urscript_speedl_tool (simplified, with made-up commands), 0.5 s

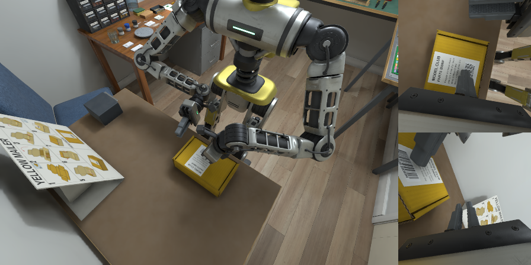R -72 561 379, -43 15 -89, -20 -98 -6, 12. L 31 601 315, -36 91 22, 59 3 81, 0. Base. Camera 691, 1 83 56, 100 -1 0

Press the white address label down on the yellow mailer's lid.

right: speedl(in_tool([0.000, 0.000, 0.000, 0.00, 0.00, 0.00]), a=5)
right: rq_move(227)
left: speedl(in_tool([-0.012, 0.024, 0.025, 0.00, 0.00, 0.00]), a=5)
left: rq_move(255)
set_base([0.000, 0.000, 0.000])
